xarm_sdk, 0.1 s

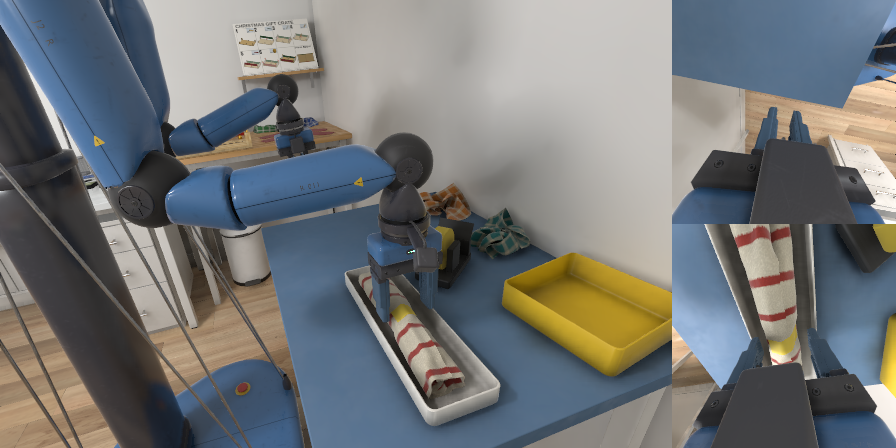R 450 -296 54, 0 0 -100, 100 4 0, 65. L 379 203 131, 8 0 -100, -100 -3 -8, 21. Base. Camera 275 -688 397, 18 89 -42, 97 -24 -10
right.set_servo_cartesian([450.1, -295.7, 53.7, 179.8, 0.0, 92.5])
right.set_gripper_position(586)
left.set_servo_cartesian([379.4, 203.2, 131.2, -175.3, 0.1, -88.0])
left.set_gripper_position(186)
base.move(0.0, 0.0, 0.0)

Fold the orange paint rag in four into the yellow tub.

right.set_servo_cartesian([449.2, -291.8, 67.3, 179.8, 0.0, 92.5])
right.set_gripper_position(532)
left.set_servo_cartesian([379.4, 203.1, 131.2, -175.2, 0.1, -88.0])
